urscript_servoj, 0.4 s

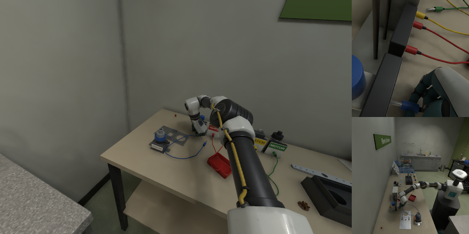R joints -49 132 38 -47 80 -41, 496 -643 19, 31 -15 -94, -93 -26 -27, 1, tips 18 36 105, 19 57 107, 7 45 63, -10 42 56, -22 42 51. Torso joints 195. Base. Head -43 20. Camera 156 -69 464, 61 -64 -47, -67 -73 13
servoj([-0.8595, 2.3060, 0.6686, -0.8219, 1.3922, -0.7230])
rq_move(253)
set_thumb([0.018, 0.036, 0.105])
set_index([0.019, 0.057, 0.107])
set_middle([0.007, 0.045, 0.063])
set_ring([-0.010, 0.042, 0.056])
set_little([-0.022, 0.042, 0.051])
set_torso([0.195])
set_base([0.000, 0.000, 0.0000])
set_head([-0.7507, 0.3477])

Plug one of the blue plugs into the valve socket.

servoj([-1.0189, 2.3242, 0.4348, -0.6945, 1.4524, -0.8443])
rq_move(255)
set_thumb([0.021, 0.059, 0.090])
set_index([0.024, 0.034, 0.091])
set_middle([0.007, 0.045, 0.062])
set_little([-0.021, 0.041, 0.051])
